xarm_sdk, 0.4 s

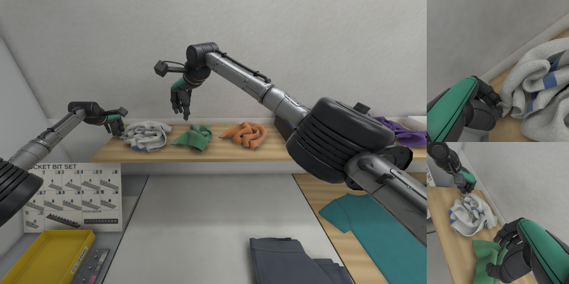R 640 107 1303, 7 5 -100, 81 58 8, 41, tips 15 19 124, 21 75 125, 4 75 125, -13 75 122, -28 77 110. L 740 403 1162, 20 3 -98, -97 -12 -20, 0, tips 15 -48 120, 19 -62 126, 4 -50 121, -13 -53 122, -28 -55 109. Base. Head 0 32. Camera 90 0 1531, 85 0 -53, 0 -100 0
right.set_servo_cartesian([640.0, 107.0, 1303.1, 175.2, -0.2, 125.8])
right.set_gripper_position(361)
right.move_thumb(15.1, 18.9, 124.5)
right.move_index(21.3, 74.8, 125.4)
right.move_middle(4.1, 74.6, 125.5)
right.move_ring(-12.6, 75.0, 121.9)
right.move_little(-27.9, 77.1, 109.6)
left.set_servo_cartesian([739.8, 402.7, 1162.4, -168.3, 0.4, -82.9])
left.set_gripper_position(0)
left.move_thumb(15.4, -48.5, 119.8)
left.move_index(19.0, -61.8, 125.9)
left.move_middle(4.5, -50.0, 121.3)
left.move_ring(-12.8, -53.3, 121.8)
left.move_little(-27.8, -55.2, 109.4)
base.move(0.0, 0.0, 0.0)
head.move(-0.1, 32.1)

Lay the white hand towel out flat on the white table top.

right.set_servo_cartesian([636.6, 103.3, 1303.7, 174.6, -0.3, 126.3])
right.set_gripper_position(362)
right.move_thumb(15.0, 18.9, 124.4)
right.move_index(21.4, 75.3, 125.4)
right.move_middle(4.1, 74.5, 125.5)
right.move_ring(-12.7, 75.7, 121.9)
right.move_little(-27.9, 77.3, 109.6)
left.set_servo_cartesian([738.3, 400.9, 1169.9, -167.8, 0.4, -83.4])
left.move_thumb(19.9, -72.0, 106.0)
left.move_index(20.1, -35.9, 116.0)
left.move_middle(4.7, -48.7, 120.7)
left.move_ring(-12.8, -52.1, 121.8)
left.move_little(-27.8, -54.3, 109.4)
base.move(0.1, 0.2, 0.0)
